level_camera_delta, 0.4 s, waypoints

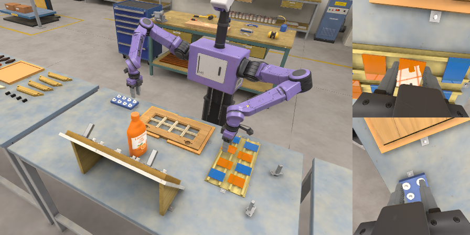R -229 757 1209, 0 100 0, -58 0 -81, 35. L 298 813 823, 0 100 0, 54 1 84, 52. Base. Camera 865, 2 61 79, 100 -4 0

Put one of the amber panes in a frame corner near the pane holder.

R499500500 L364483577501494499494 B500500500
